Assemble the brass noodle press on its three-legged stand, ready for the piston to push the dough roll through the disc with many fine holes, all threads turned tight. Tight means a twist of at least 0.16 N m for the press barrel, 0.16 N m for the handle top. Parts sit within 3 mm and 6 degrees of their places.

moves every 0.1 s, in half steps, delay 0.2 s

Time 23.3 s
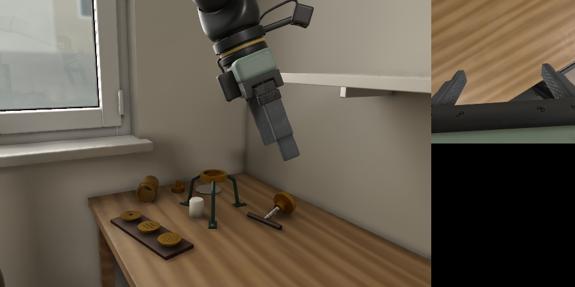C512 R520525364539592495505493400110e441450298

hold
B504500500
B514500500
B528500500
B541500500
B551499500
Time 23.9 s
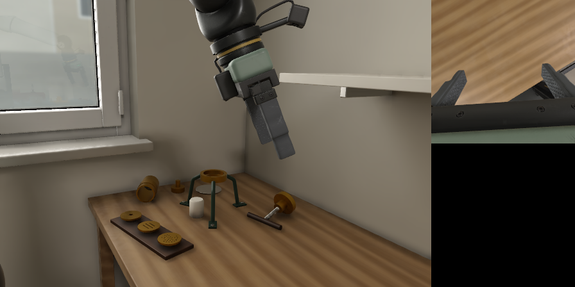C512 R518525367539592496505493400110e440450301

B557499500
B561500499
B561500499
B556500500
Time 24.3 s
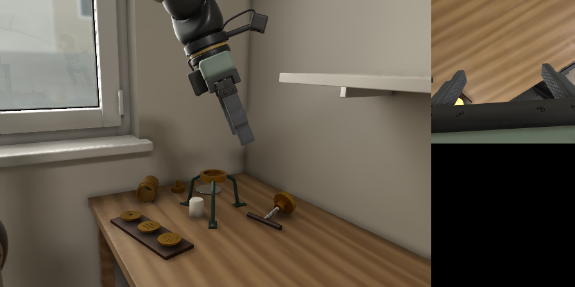C512 R507525387539592495505493400110e430450319

B548500500
B538499500
B526499500
B513500500
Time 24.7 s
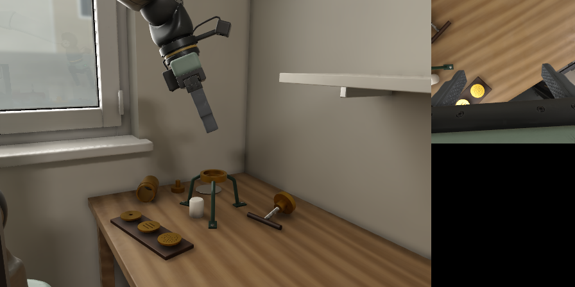C512 R495525407539592495505493400110e417450340

hold
hold
hold
hold
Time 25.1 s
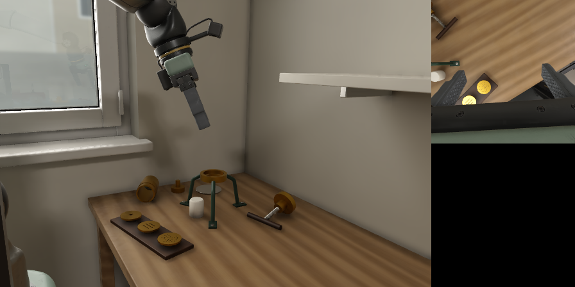C512 R492525412539592495505493400110e413450347

hold
R494512506500500498500
R486528512502500494493
R476548518502500490500
R468562523502500486491
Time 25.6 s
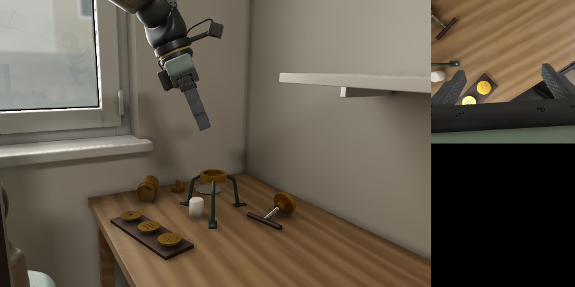C512 R492526412539592495505493400110e414450347

R461572529502502484500
R459578533502502482494
R457580533504500482500
R457582533504500482494
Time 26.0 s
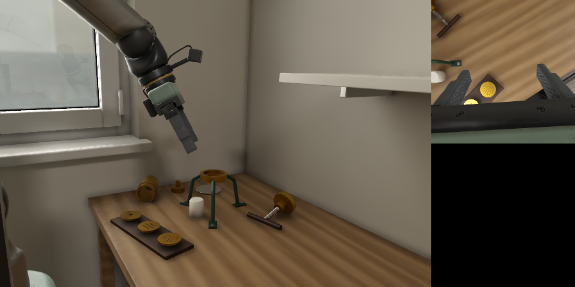C512 R485539417548588497503494400096e414450349

R457582531504502482500
R457580533504502482494
R457580533504502482500
R457578533504502482495
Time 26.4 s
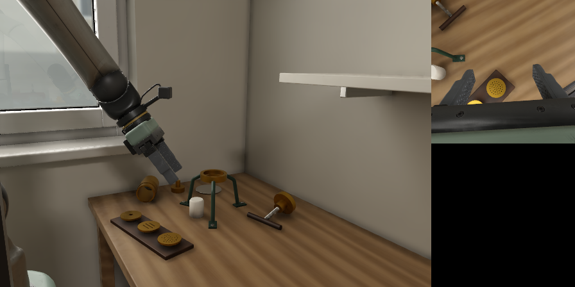C512 R477555423559581498502496400084e416450363

R461572529504500484500
R465564525504500486500
R476548520502502490500
R484532514502502492500
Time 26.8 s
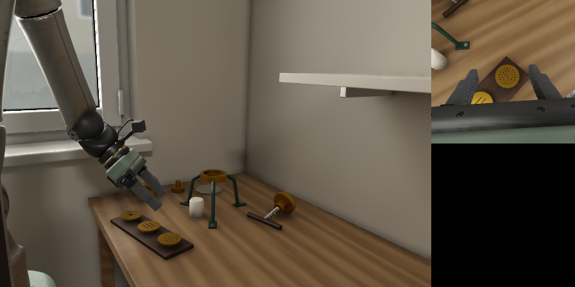C512 R467574431570571500501499400073e416455385

R492514506
R498504502500500500497
R500500500500500502497
hold
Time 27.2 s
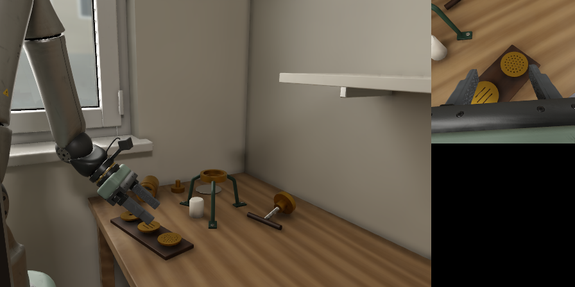C512 R463582434575567500500500400073e414460398

hold
hold
hold
R510508494
R520516488500500498500
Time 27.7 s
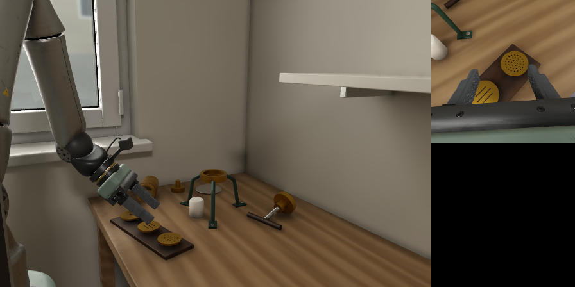C512 R463582434574567500500500400070e414460398

R530526483
R536534479500500500497
R536536481
R530534487500500500497
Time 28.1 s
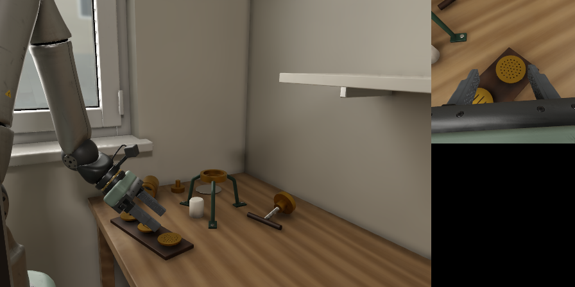C512 R468586432575567500500500400070e415461401

R520528492
R512520498
R506510500
hold
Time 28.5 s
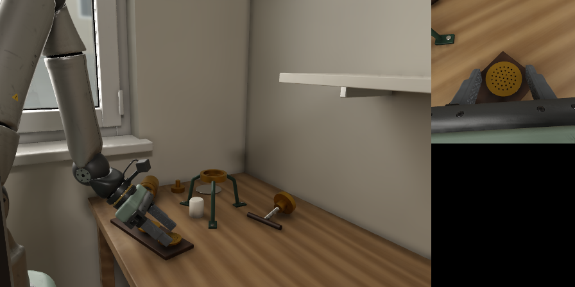C512 R474593429575567500500500400064e418466408

hold
R498500500500498500497
hold
R500500500500500500497
hold
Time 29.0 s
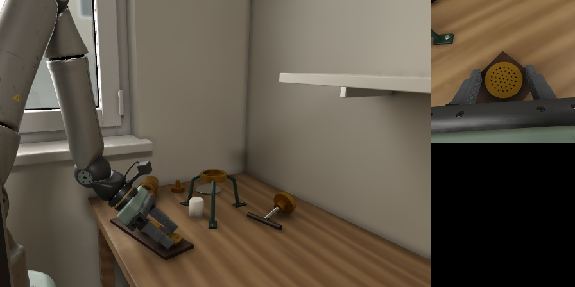C512 R474594429575567501501500400060e419467409

R500500500500500500497
hold
R500500500500500500497
hold
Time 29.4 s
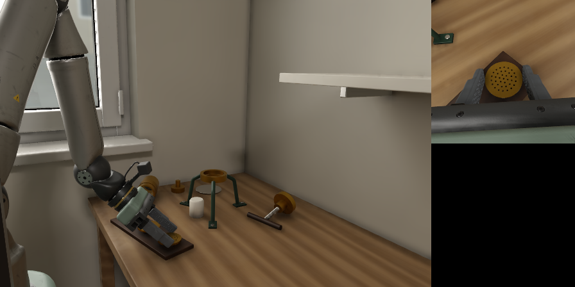C512 R474594429575567501501500400054e419467409

R500500500500500500497
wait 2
R500484500
R502466504
R508448516500494500500
R515438534500486500500
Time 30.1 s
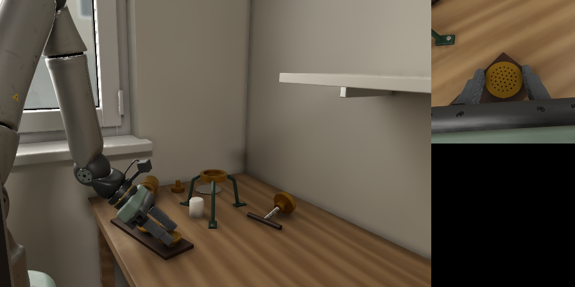C512 R474591429575567501501500400054e419466408

R527436555500478500500
R535442573500470500500
R536448583500466500500
R538452585500466500500
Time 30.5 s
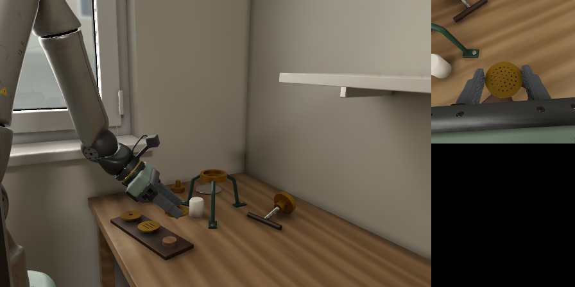C512 R479579438574567510514500401054e418459396

R538458587500466500500
R540468589502466498500
R540478591502466498500
R540488591500466500500e532516525
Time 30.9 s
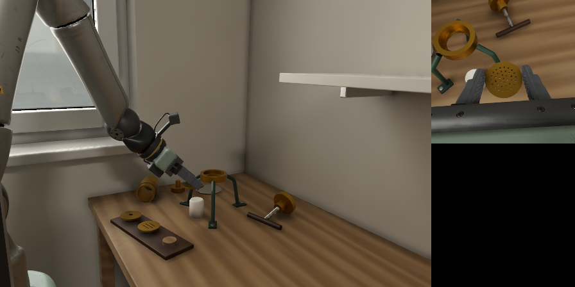C512 R487569457569567528539500408054e421457392

R536494585500470500500
R533498573500474500500
R521500556502480500500
R513502536502486500500
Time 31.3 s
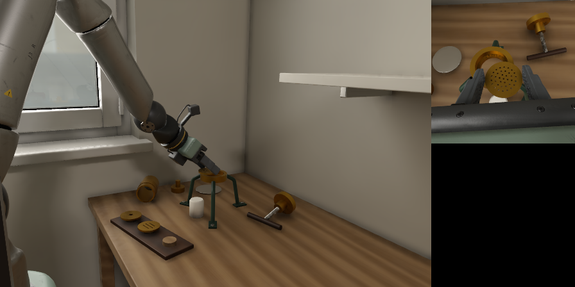C512 R496566476560567544559499419054e426461397

R508500518
R502500506
hold
hold
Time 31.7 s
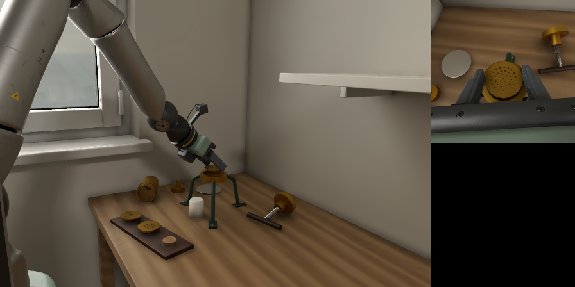C512 R498566483556566549566500425054e431463400

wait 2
R498506498500500502500
R498512498
R498514500
R500512500
